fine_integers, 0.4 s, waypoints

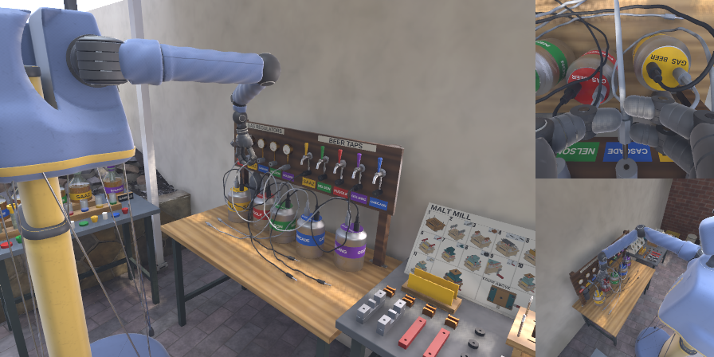R 829 66 354, 18 -1 -98, 0 100 -1, 4, tips 0 -14 158, 15 8 161, -15 16 161. Base. Camera -212 -1355 845, 61 73 -31, 77 -64 2
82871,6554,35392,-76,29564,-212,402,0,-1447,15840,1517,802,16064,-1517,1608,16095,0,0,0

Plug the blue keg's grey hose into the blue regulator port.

84181,6637,35656,-488,30147,-269,0,0,274,14720,1517,-714,15130,-1517,-37,15141,2,-4,-4
